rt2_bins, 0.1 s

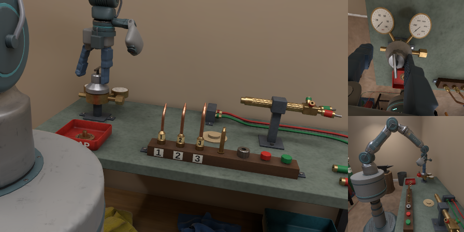R 609 -175 129, 0 0 -100, -53 -85 0, 72. Camera -398 -164 404, 91 -22 -36, -20 -98 9

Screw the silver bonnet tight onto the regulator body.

0 129 128 128 128 128 127 163
